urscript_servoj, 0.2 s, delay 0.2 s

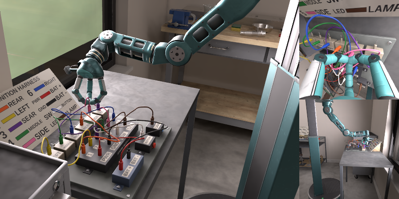R joints 23 34 62 58 -79 127, 592 -44 890, 3 46 -89, -81 -51 -29, 0, tips 0 -10 138, 4 2 136, -9 5 137. Torso joints 710. Base. Camera 494 888 1397, -11 -88 -46, -99 9 6
servoj([0.3947, 0.5954, 1.0824, 1.0195, -1.3841, 2.2190])
rq_move(255)
set_thumb([0.000, -0.010, 0.138])
set_index([0.004, 0.002, 0.136])
set_middle([-0.009, 0.005, 0.137])
set_torso([0.710])
set_base([0.000, 0.000, 0.0000])

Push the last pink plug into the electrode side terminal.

servoj([0.3926, 0.5946, 1.0516, 1.0234, -1.3664, 2.1947])
set_thumb([0.000, 0.000, 0.130])
set_index([-0.007, -0.004, 0.127])
set_middle([0.003, -0.002, 0.128])
set_base([0.000, 0.000, 0.0003])
